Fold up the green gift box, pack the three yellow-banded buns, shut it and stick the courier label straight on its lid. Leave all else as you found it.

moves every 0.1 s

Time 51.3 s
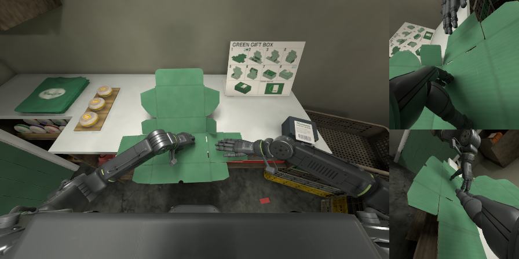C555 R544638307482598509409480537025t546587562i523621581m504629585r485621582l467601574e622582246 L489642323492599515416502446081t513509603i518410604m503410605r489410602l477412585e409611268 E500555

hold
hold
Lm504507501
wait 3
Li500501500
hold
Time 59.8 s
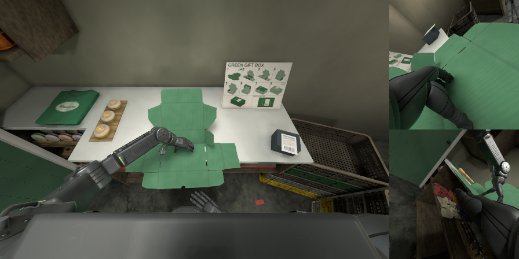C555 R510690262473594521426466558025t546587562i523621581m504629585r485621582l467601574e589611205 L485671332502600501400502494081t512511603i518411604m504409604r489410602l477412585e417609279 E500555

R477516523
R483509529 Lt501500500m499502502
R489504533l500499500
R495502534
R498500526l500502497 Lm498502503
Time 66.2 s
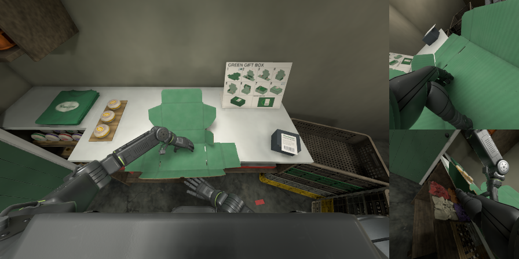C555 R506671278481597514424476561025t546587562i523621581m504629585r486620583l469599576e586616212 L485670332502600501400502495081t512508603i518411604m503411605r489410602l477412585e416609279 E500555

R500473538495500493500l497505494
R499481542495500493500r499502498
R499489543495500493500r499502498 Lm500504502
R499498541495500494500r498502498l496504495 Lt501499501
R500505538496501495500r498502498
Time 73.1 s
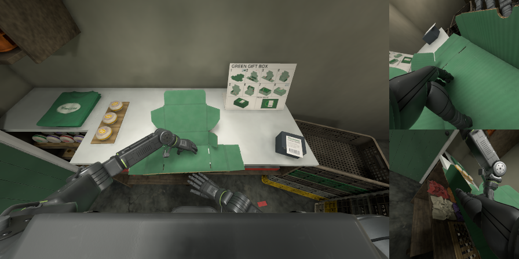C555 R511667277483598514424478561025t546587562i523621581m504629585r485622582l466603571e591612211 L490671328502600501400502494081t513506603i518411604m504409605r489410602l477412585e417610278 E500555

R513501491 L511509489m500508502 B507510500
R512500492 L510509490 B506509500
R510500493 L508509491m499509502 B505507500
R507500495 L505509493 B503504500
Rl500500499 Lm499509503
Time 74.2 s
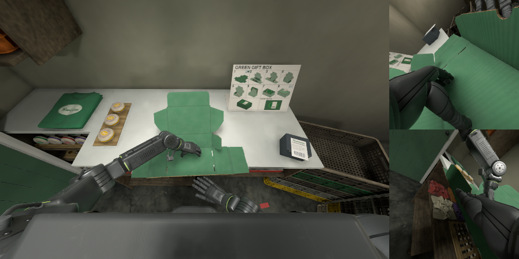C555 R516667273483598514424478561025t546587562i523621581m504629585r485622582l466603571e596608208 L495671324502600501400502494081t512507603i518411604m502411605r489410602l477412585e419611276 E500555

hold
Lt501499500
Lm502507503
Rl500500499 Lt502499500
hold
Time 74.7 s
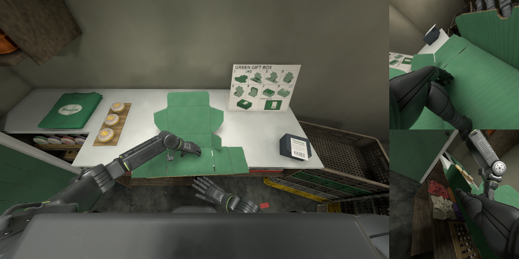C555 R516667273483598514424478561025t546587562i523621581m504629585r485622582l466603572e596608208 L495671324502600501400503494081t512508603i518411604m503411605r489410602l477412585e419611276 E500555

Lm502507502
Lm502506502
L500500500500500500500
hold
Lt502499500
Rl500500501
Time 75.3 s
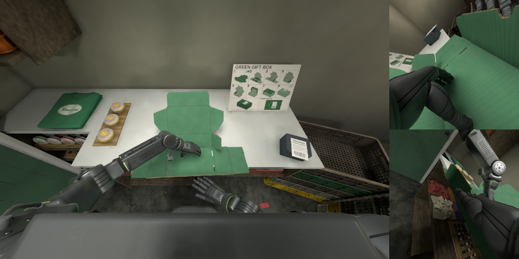C555 R515667272483598514424478561025t546587562i523621581m504629585r485622582l466603571e595608207 L495671324504600501400504494081t514508603i518411604m505412606r489410602l477412585e418611275 E500555

Lm500504501
hold
Lt499502500m500503500
Lt499503501m500503500
Lt499503501m499502500
Rl500500499 Lt499502500m499502500
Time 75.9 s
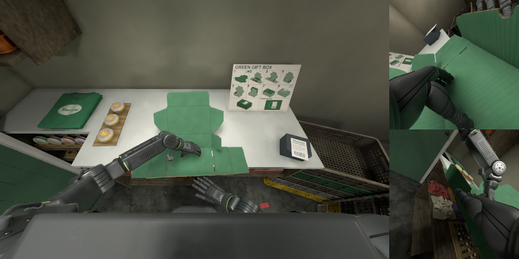C555 R515667272483598514424478561025t546587562i523621581m504629585r485622582l466603572e595608207 L495671324503600501400503494081t513510603i518411604m504412606r489410602l477412585e418611276 E500555

hold
Lm499501500
L499501499m499501500
R500501499e499496501 Le503496500
Re498492502 Lm499501500e505492499
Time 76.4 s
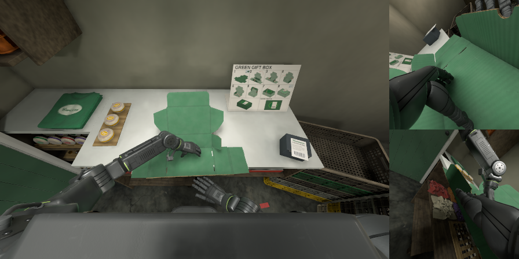C555 R515668272483598514424478561025t546587562i523621581m504629585r485622582l466603571e595609207 L495671324503600501400503495081t513510603i518411604m504412606r489410602l477412585e419612276 E500555

Re496487503 L500501500m499500500e507487499
Re495485504 Le509484498
Re495483504 Le510482498
Re495483505 Le510482498
R500499500e495484505 Lm499499500e509484498
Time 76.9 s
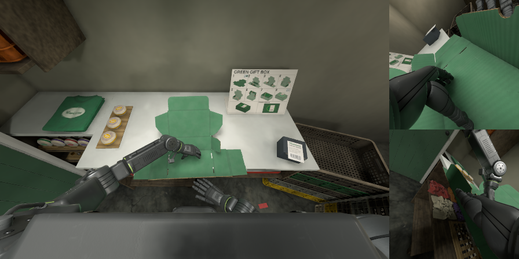C555 R516676272483598514424478561025t546587562i523621581m504629585r485622582l466603571e594611209 L495680324503600501400503494081t513511603i518411604m503412605r489410602l477412585e422614275 E500555

Re496487504 L499500499e508487499
Le505491499
hold
Lm500499500
hold
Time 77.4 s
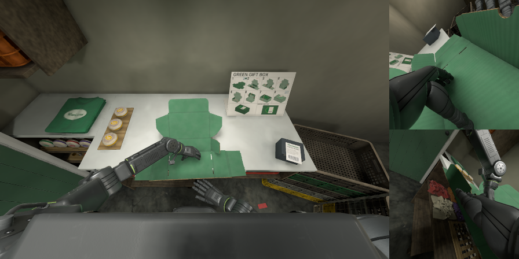C555 R516680272483598514424478561025t546587562i523621581m504629585r485622582l466603571e593611210 L495683324503600501400503494081t513511603i518411604m503411605r489410602l477412585e424614275 E500555

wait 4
Lt499501499
hold
Lm500499500
Lt499500500
Lt500500501
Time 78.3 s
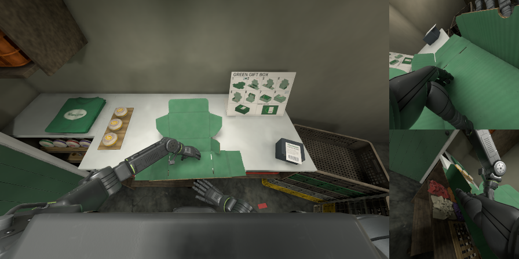C555 R516680272483598514424478561025t546587562i523621581m504629585r485622582l466603571e593611210 L495683324503600501400503494081t512511602i518411604m503410605r489410602l477412585e424614275 E500555

hold
hold
Lt501499500
R500497498 L499497499
R501482492 L492480499m501499499
R504466486500499499500 L482463499
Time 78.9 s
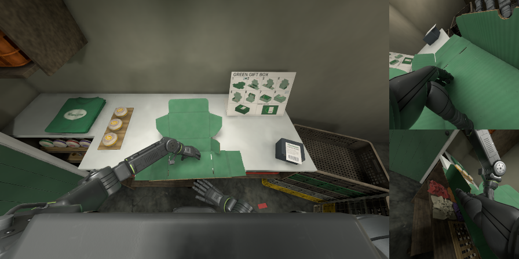C555 R516678272483598514424478561025t546587562i523621581m504629585r485622582l466603571e593611209 L495682324502600501400502494081t513510603i518411604m503410605r489410602l477412585e423614274 E500555

R513456487498494497500 L464461497m500501500
R523454494497489495500 L446470496
R527457503495485493500 L433483494500499499500
R527460511495483492500 L427492493499497498500
R524462520495481491500 L424497491500496497500
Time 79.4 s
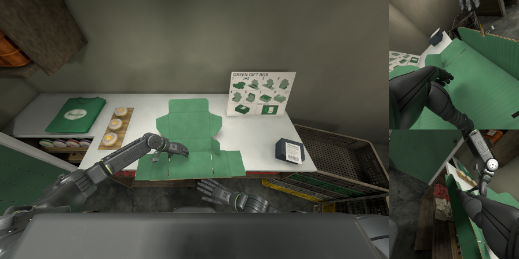C555 R523662271488599508415486551025t546587562i523621581m504629585r485622582l466603571e608601216 L475671323503600502400503493081t513510603i518411604m503411605r489410602l477412585e405607269 E500555

R521464529495481490500 L423500489500494497500
R517467538496480490500 L422501487500492496500
R513471542496481491500 L422502486500490495500
R509479533497486494500l500500501 L423503484500488494500
R505487519 L427504483501487493500
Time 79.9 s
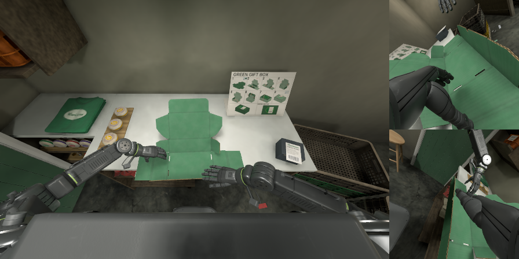C555 R531650284499600501404499528025t546587562i523621581m504629585r485622582l466603571e615596239 L445672319509600502402510482081t513510603i518411604m503411605r489410602l477412585e390599256 E500555

L447503487501490495500
L469502491
hold
hold
hold
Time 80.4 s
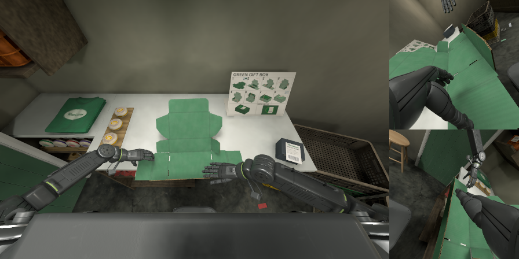C555 R531648286500600500403500525025t546587562i523621581m504629585r485622582l466603572e615595241 L432673316514599504405514474081t513510603i518411604m503411605r489410602l477412585e386596250 E500555

hold
L500499499
hold
R500500498
R500500497 L501499498
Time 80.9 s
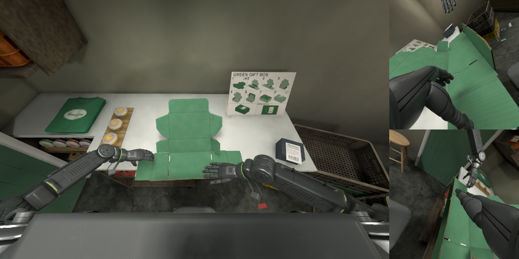C555 R531648286500600500403500525025t546587562i523621581m504629585r485622582l466603572e615595241 L432673316513599504405514474081t513510603i518411604m503411605r489410602l477412585e386596250 E500555

hold
hold
hold
L500499499
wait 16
Rt508495503i499497504m500499502
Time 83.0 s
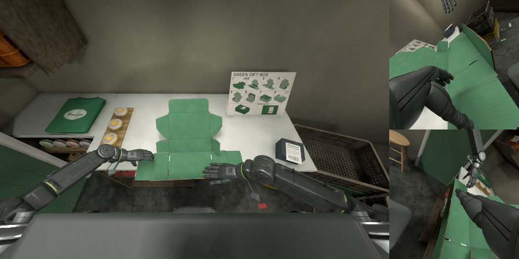C555 R531648285500600500403500525025t546587562i523621581m504629585r485622582l466603572e615595241 L432673316513599504405514474081t513510603i518411604m503411605r489410602l477412585e386596249 E500555

Rt519475516i497488512m500490509r501496504
Rt514450531i496478518m500480515r502488511l503496505
Rt487429538i496477516m500469516r503480514l506491509
Rt454426528i497480512m500471511r503479514l508490510
Rt456449512r502485508l507490508
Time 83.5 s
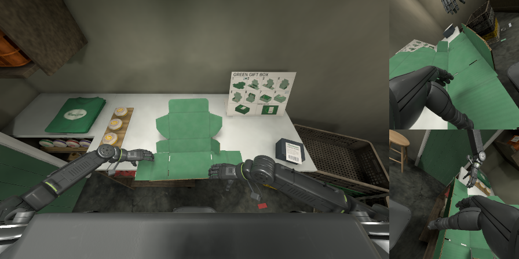C555 R531648285500600500403500525067t546517604i518595601m504598604r488603597l472595580e615595241 L432673316513599504405514474081t513510603i518411604m503411605r489410602l477412585e386596249 E500555

Rt472472500r501487505
Rt490489497i500498501l502496503
Rt493495499l501498502
hold
Rt496499500
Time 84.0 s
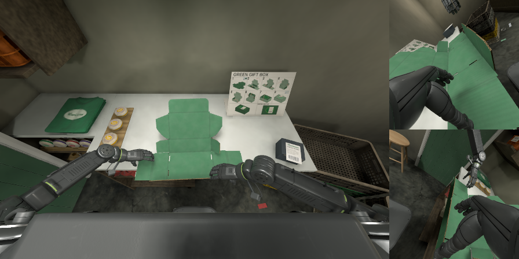C555 R531648285500600500403500525081t513489603i518589604m504590605r489590602l476588586e615595241 L432673316513599504405514474081t513510603i518411604m503411605r489410602l477412585e386596249 E500555

Ll500501501
Lt511493502i501496499m500498500r500499500
Lt538470499i502488494m500491498r500494498l499499500
Lt549444485i503476484m500480495r499490496l497495496
Lt534427467i504477483m500470488r497477487l493489491
Lt500430462i503482485m500475486r497478486l492487488
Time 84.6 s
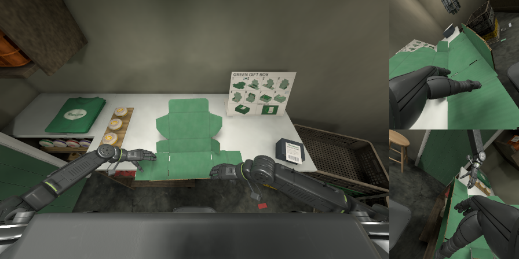C555 R531648285500600500403500525081t513489603i518589604m504590605r489590602l476588586e615595241 L432673316513599504405514474065t559472597i520395596m503396602r489402599l475410585e386596249 E500555

Lm500482486l493487487
Lt484479488r499492493l496493492
Lt490493497i500498498r499494494
R498500500 L499501499t494497499l499498497
R482500509500496500500 L486509503500499499500l499498498
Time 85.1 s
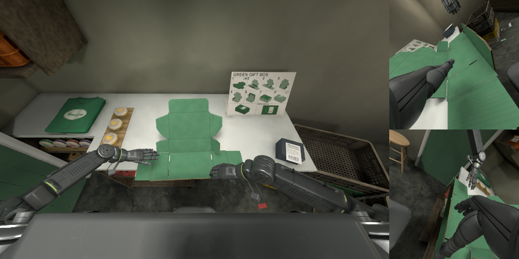C555 R531648285500600500403500525081t513489603i518589604m504590605r489590602l476588586e615595241 L432673316513599504405514474024t549414563i522383586m503372586r486379583l467399574e386596249 E500555

R463500519500492500500 L470520507501499498500t499499499
R447501528500489500500 L459528516501497497500i500500499l499498498
R439501534500488499500 L457530525501496497500l500499498
R438503537501488499500 L467524538501494498500l500499498
R439505540501488500500 L480516549501493500500i501496495
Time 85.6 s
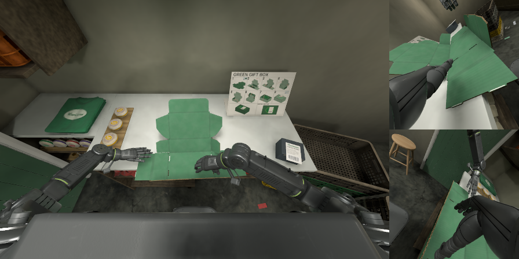C555 R515649294501600499401501514081t513489603i518589604m504590605r489590602l476588586e598610256 L420681322517598505406517471022t547413562i522384587m503372586r485378582l467397572e393602256 E500555

R446509544501489500500 L493509557500494501500l500499498
R453515548501491500500 L504504559500495501500
R467528547501494500500 L522502549i500497496
R481542541 L539500536l499499498
R492555529501499501500 L537499520i500501500
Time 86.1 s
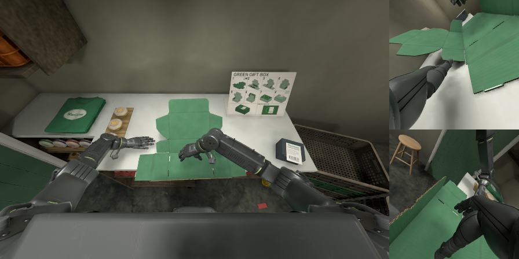C556 R496656312502600499400502501081t513489603i518589604m504590605r489590602l476588586e578614271 L420685342518598506408519464023t547413562i522382584m503372586r485378582l467398573e410604277 E500555

R499563515 L525498509i500498497
R501560505
R502552500
R503543499
R503535499
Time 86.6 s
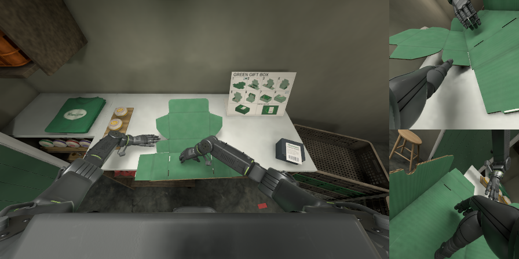C555 R495678318501600499400501501081t513489603i518589604m504590605r489590602l476588586e569617271 L427685346516598506408518464023t547413562i522382585m503372586r485378582l467399574e411605278 E500555

R503524499
hold
Rm499500501
hold
hold
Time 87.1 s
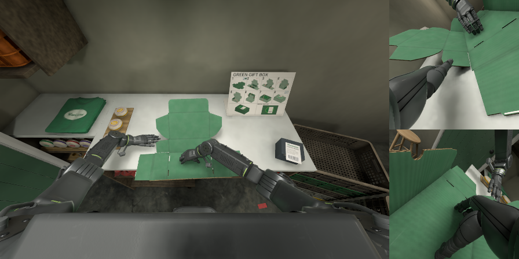C555 R494684319498600501400498501081t512489603i518589604m504591604r489590602l476588586e567618271 L427685346516598506408518464023t547413562i522382585m503372586r485378582l467399574e411605279 E500555

Rm499499502
hold
Rm499499503 L500500500
L499501501
hold
hold
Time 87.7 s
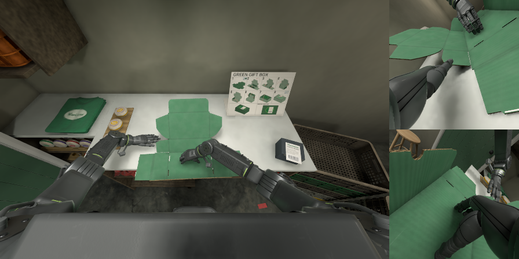C555 R494683319497600501400497501081t513489603i518589604m504590605r489590602l476588586e568618271 L427685347516598506408518464023t547413562i522382585m503372586r485378582l467399574e412605280 E500555

Rt500501500m498498503
R501509498
hold
hold
L506498482500499500500e475503470
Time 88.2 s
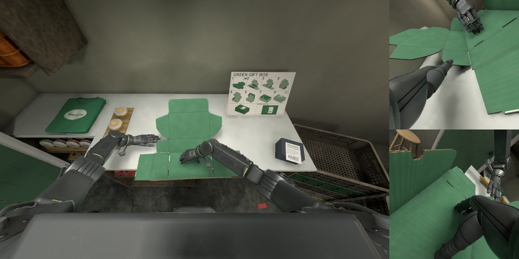C555 R494683319497600501400497501081t513489603i518589604m504590605r489590602l476588586e568618271 L427685347516598506408518464023t547413562i522382585m503372586r485378582l467399574e412605280 E500555

L512495463
Rt501502500 L514489446500498500500
L517483440500497499500i501497496
Rt500503501 L528477448
Rm498499502 L541476461i502497495
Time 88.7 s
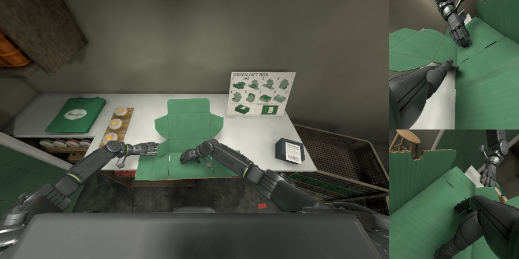C555 R495683320497600501400497501081t513490603i518589604m503589606r489590602l476588586e568618272 L433680329515599507409516461023t547413562i521382585m503372586r485378582l467399574e395604259 E500555

Rt500503501 L554483478499498498500i502497495
Rt501504501 L557492490500497498500i503496494
L544498497500497499500i503496494e505503504
Li500500499m502498498
Rm498499501
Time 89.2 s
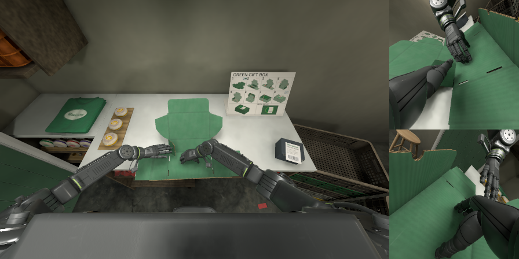C555 R494684319497600501400497501081t513492603i518589604m503590606r489590602l476588586e567618271 L450677325515599508411517458024t547413562i523381584m503372586r485378582l467398574e393603256 E500555

Rt500502500 L504500500500500499500m502498498
Li500497496
hold
Li500497496
hold
Rm498499502
L498501497i500501500
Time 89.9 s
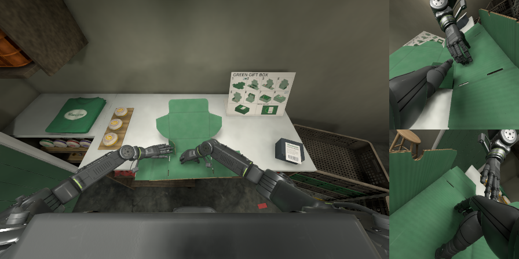C555 R494684319498600501400498501081t513491603i518589604m503590605r489590602l476588586e567618272 L450677324516598508411518458024t547413562i522382585m504371585r485378582l467398573e393603256 E500555

L487503481500504500500i500498497
L474505463500508500500
L458507456500511500500
L446508459500511500500
L436509470500510500500m500501501
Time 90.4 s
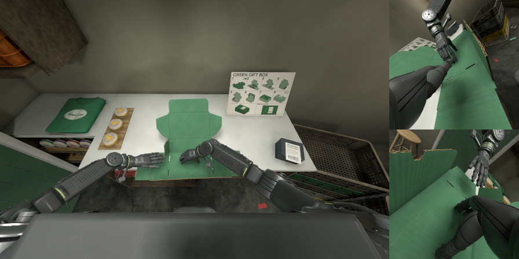C555 R494684320498600501400498501081t513491603i518589604m503590605r489590602l476588586e568618272 L437679311517598506407518468024t547413562i522382585m504370585r485378582l466398573e388600248 E500555

L432510477499508500500m499501501
L442510470
L456509456e486484476
Rm499499503 L473507441500500501500e483477466
L485505432500498501500e483473460
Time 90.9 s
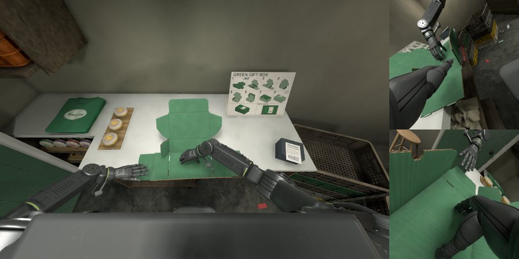C555 R494683319497600501400497501081t513492603i518589604m503590605r489590602l476588586e568618272 L418682295517598505406518472023t547413562i522382585m504371586r485378582l466398573e383594239 E500555

L495505427500496500500e487472458
Rm498499502 L504504427499495500500
L523505439499494500500
L541505459499494500500
L543503496500498500500
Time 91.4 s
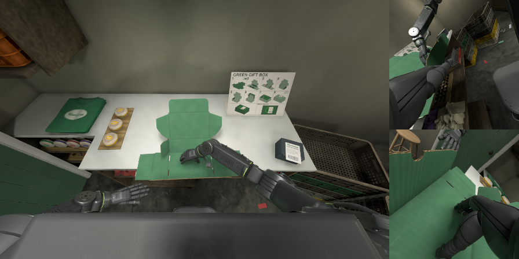C555 R494683320497600501400497501081t513492603i518589604m503589606r489590602l476588586e568618272 L425685272516598506408517466023t547413562i522382585m504371586r485378582l466398573e380586224 E500555

R502510499 L533501532500503500500
L520497558500510500500
Rt501501500m499500501 L513494571500514500500e508522551
L515491572499518500500e512523555
Rm499500501 L522488567500521500500e517523555
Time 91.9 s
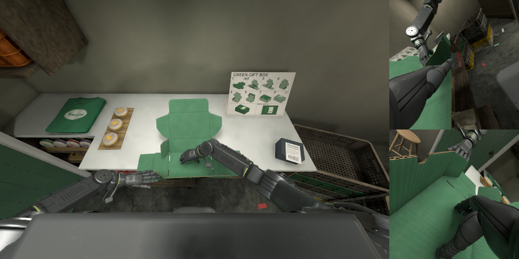C555 R495683320497600501400497501081t513492603i518589604m503590605r489590602l476588586e568618272 L433684291517598504404518478023t547413562i522382585m503371586r487379583l466398573e383594238 E500555

L538490552500523500500r498499499e522524551
Rt501502501 L550494537500523500500r498499499
Rm499500501 L543497521500517501500l500498498
Lm499498498
Rt501501500
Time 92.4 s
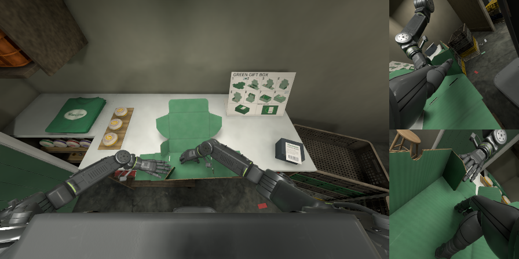C555 R494683319498600501400498501081t513492603i518589604m504590605r489590602l476588586e568618271 L448681304517599500402517504023t547413562i522382585m503371586r485378582l466396571e391602253 E500555

Li501497496m500499498l500499498
Rt500501500 Lm500498498
Li501497495m500499499
Rm499500502 Li501497495m500500501l500499499
Li500498498m500500499l500499499
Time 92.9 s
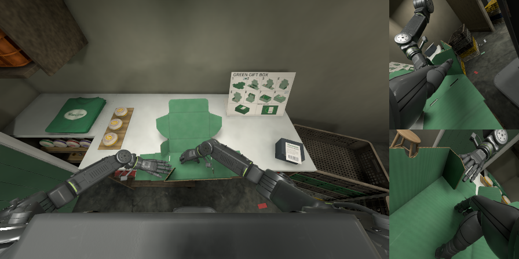C555 R494683319498600501400498501081t513492603i518589604m504590605r489590602l476588586e568618272 L448681305517599500402517505024t547413562i522382584m503370584r485378582l467397572e392602253 E500555

L501501500i500498497m500501501
Li500498497l500499498
Li500498496m500501500
hold
Li501497495m500501500l500499499
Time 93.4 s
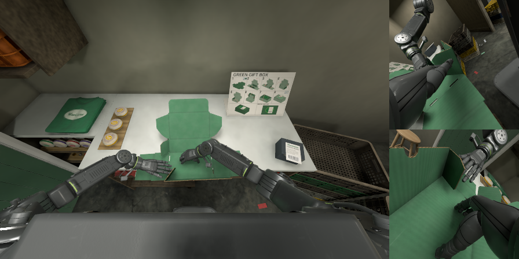C555 R494683319498600501400498501081t513492603i518589604m504590605r489590602l476588586e568618272 L449681304517599500402517505022t547413562i522381584m503375590r485378582l467397572e392602253 E500555

Li501497495m500497496l499499499
Li501497495
Rm499500503 Li501497494l499499498
Li501496493l500499499
Li501496493
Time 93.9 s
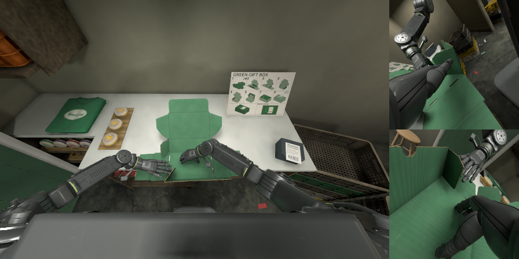C555 R494683320497600501400497501081t513493603i518589604m504590606r489590602l476588586e568618271 L449681304517599500402517504023t547413562i523380582m503374589r485378582l466397572e392602253 E500555

Rm498500502 Li501496492
Li501496492
Li501496491
Lm500501500
Li500497493m500497496
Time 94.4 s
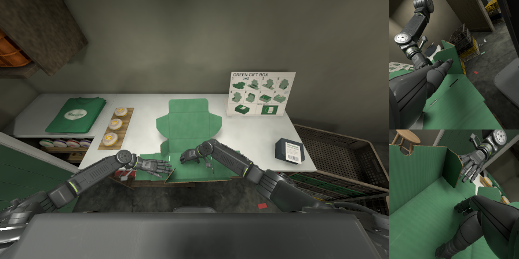C555 R494683320497600501400497501081t513493603i518589604m503590606r489590602l476588586e568618271 L449681305517599500402517504025t547413562i523375573m503375591r485378582l466396570e392602253 E500555

Rt500501500m498500501 Li500500498
Li500501501
Li500502503
Rm498499501 Li500502503
Li500502504m500501500
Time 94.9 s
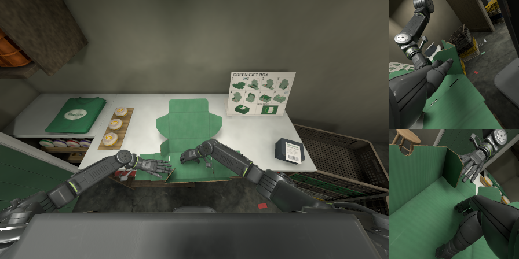C555 R494683319497600501400497501081t513493603i518589604m503590605r489590602l476588586e568618272 L449681305517599500402517504025t547413562i523376574m503374589r485378582l466396570e392602253 E500555

Li500502504
Lm500497496
Li501501503
Li501501503
Li501502503
